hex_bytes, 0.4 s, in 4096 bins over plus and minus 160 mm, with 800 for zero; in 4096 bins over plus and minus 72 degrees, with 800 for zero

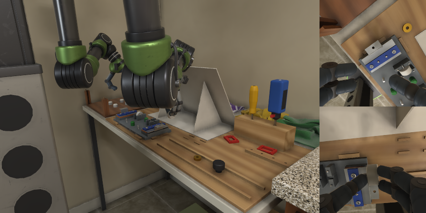R 32 256 825, 0 100 0, 57 0 -82, 13, tips 0 -16 145, 12 14 147, -12 14 146. L -203 207 1049, 0 100 0, 99 0 -11, 40, tips 0 29 129, 12 -28 131, -12 -28 131. Base. Camera 366, -1 28 96, 100 5 0

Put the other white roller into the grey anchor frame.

78F5B8825800800800FFE8008008008008008008008008007FE8067FF800800800AFC800800800800800800800800800800800800
